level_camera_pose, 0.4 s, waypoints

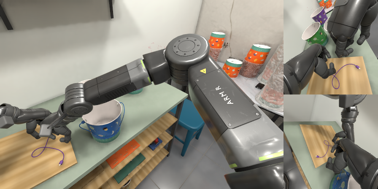R -289 427 285, -7 99 -8, -97 -5 25, 9, tips 17 30 107, 18 64 108, 6 43 75, -10 40 66, -21 39 60. L -364 456 341, 11 99 -7, -50 0 -87, 9, tips 18 -30 106, 18 -64 108, 6 -43 74, -10 -40 66, -21 -39 60. Base. Camera 570, 1 61 80, 100 -2 0
R428607321493599492403495525009t500500500i500500500m500500500r500500500l500500500 L409614335511599493450500413009t500500500i500500500m500500500r500500500l500500500 B500500500

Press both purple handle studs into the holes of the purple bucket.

R424623318497599488402499521009l499500500 L405614343513599501503500400009i500500499r500499500l500500499
